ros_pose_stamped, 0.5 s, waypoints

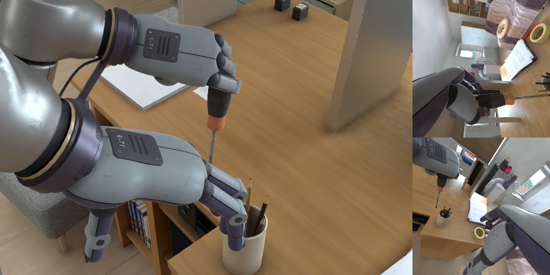R 371 -343 1238, 0 0 -100, 99 -12 0, 106, tips 16 -12 136, 28 115 137, 6 116 138, -18 116 134. L 539 -138 1226, 67 34 -67, -60 77 -21, 4, tips 16 -31 137, 24 -72 138, 5 -32 79, -11 -28 70. Camera 296 -598 1606, 32 66 -68, 90 -44 0
right_pose: {position: {x: 0.3705, y: -0.3428, z: 1.2381}, orientation: {x: -0.748, y: -0.664, z: 0.000, w: 0.000}}
right_gripper: {position: 0.1056}
right_thumb: {thumb_x: 0.0164, thumb_y: -0.0122, thumb_z: 0.1357}
right_index: {index_x: 0.0284, index_y: 0.1147, index_z: 0.1373}
right_middle: {middle_x: 0.0055, middle_y: 0.1158, middle_z: 0.1379}
right_ring: {ring_x: -0.0176, ring_y: 0.1158, ring_z: 0.1339}
left_pose: {position: {x: 0.5388, y: -0.1375, z: 1.2255}, orientation: {x: -0.336, y: 0.848, z: 0.038, w: 0.407}}
left_gripper: {position: 0.0045}
left_thumb: {thumb_x: 0.0159, thumb_y: -0.0308, thumb_z: 0.1369}
left_index: {index_x: 0.0243, index_y: -0.0716, index_z: 0.1380}
left_middle: {middle_x: 0.0055, middle_y: -0.0320, middle_z: 0.0788}
left_ring: {ring_x: -0.0110, ring_y: -0.0280, ring_z: 0.0704}

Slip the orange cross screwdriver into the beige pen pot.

right_pose: {position: {x: 0.3705, y: -0.3428, z: 1.2382}, orientation: {x: -0.748, y: -0.664, z: 0.000, w: 0.000}}
left_pose: {position: {x: 0.5237, y: -0.1831, z: 1.2335}, orientation: {x: -0.247, y: 0.848, z: 0.003, w: 0.470}}
left_gripper: {position: 0.0000}
left_thumb: {thumb_x: 0.0254, thumb_y: -0.0671, thumb_z: 0.1217}
left_index: {index_x: 0.0213, index_y: -0.0356, index_z: 0.1200}
left_middle: {middle_x: 0.0055, middle_y: -0.0311, middle_z: 0.0801}
left_ring: {ring_x: -0.0109, ring_y: -0.0282, ring_z: 0.0698}
